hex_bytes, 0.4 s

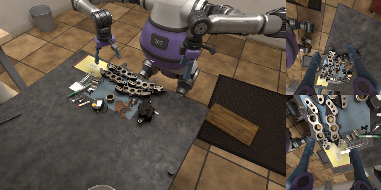R -167 612 756, 0 100 0, -91 0 -41, 100. L 191 542 606, -2 100 0, 2 0 -100, 76. Camera 740, 1 76 65, 100 -2 0

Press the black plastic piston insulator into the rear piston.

41B9DF769800800800000740B599027AD6B34B48A1
